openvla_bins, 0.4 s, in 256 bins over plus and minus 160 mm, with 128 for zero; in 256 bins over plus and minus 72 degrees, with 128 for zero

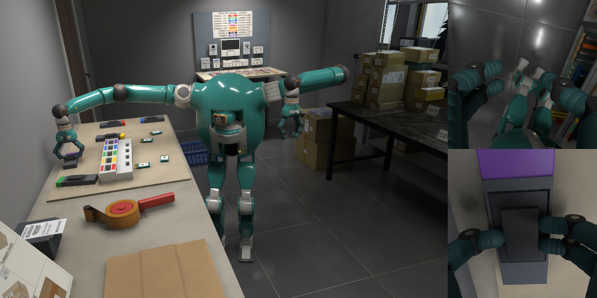R -736 46 1548, 3 93 37, 94 -15 29, 30, tips 0 -25 127, 12 22 128, -12 22 128. L 293 -61 1431, 3 92 39, -91 18 -37, 38, tips 0 28 145, 12 -27 146, -12 -27 146. Base. Camera 637, -3 -92 -38

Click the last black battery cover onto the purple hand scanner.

127 117 124 128 128 128 64 128 124 127 128 130 127 128 130 127 128 128 128 128 128 128 77 128 128 128 128 128 128 128 128 128 128 128 128
